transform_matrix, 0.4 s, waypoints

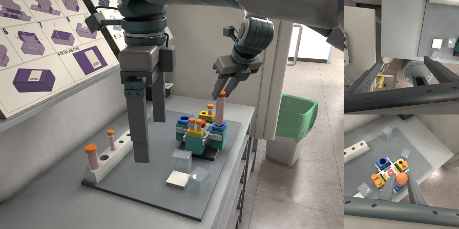R 505 -221 1141, 28 -48 -83, -86 -52 0, 33. L 635 205 1231, 0 0 -100, 0 -100 0, 128. Base. Camera 523 620 1484, 15 -88 -45, -99 -16 -2
right matrix: 0.431 -0.856 0.285 0.505 -0.712 -0.517 -0.475 -0.221 0.554 0.002 -0.832 1.141; gripper: 0.033
left matrix: 1.000 0.000 -0.002 0.635 0.000 -1.000 0.000 0.205 -0.002 0.000 -1.000 1.231; gripper: 0.128
base: 0.000 0.000 0.000

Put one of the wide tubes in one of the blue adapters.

right matrix: 0.430 -0.856 0.287 0.505 -0.709 -0.516 -0.480 -0.221 0.559 0.003 -0.829 1.102; gripper: 0.028
left matrix: 1.000 0.000 -0.001 0.635 0.000 -1.000 -0.001 0.205 -0.001 0.001 -1.000 1.230
